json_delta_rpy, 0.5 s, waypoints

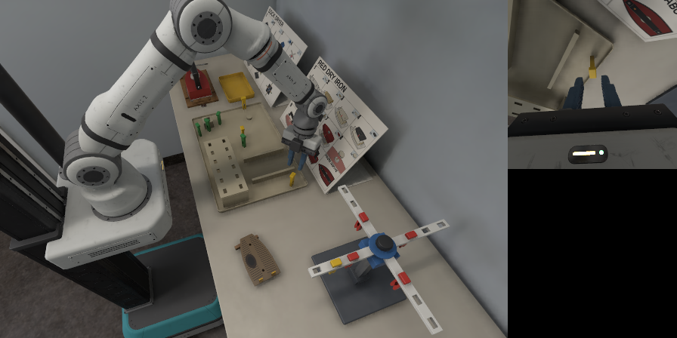R 588 -11 113, -17 -13 -98, 63 -78 0, 28. Base. Camera 306 -519 811, 16 60 -78, 95 -31 -4

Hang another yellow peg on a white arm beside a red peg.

{"arm": {"position": {"x": -7.2, "y": -6.5, "z": -38.4}, "rotation": {"roll": 0.1, "pitch": -0.1, "yaw": -0.1}}, "base": {"forward": -0.1, "left": 0.0, "turn_left": 0.0}}
